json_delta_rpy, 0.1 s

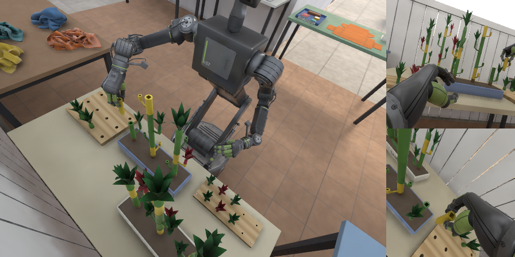R 505 -205 250, 3 2 -100, 95 31 4, 17, tips 15 28 125, 24 61 126, 6 60 125, -10 42 56, -22 42 51. L 269 213 74, 57 -74 -35, -76 -32 -56, 28, tips 14 -25 125, 24 -68 125, 6 -69 125, -10 -41 66, -21 -40 59. Base. Camera 801 367 872, -53 -31 -79, -64 76 13

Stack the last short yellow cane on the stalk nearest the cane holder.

{"right": {"position": {"x": 4.8, "y": 16.4, "z": 8.6}, "rotation": {"roll": -0.1, "pitch": 0.0, "yaw": -2.1}, "grip": 0.02}, "left": {"position": {"x": 0.3, "y": 0.3, "z": -0.2}, "grip": 0.30}}
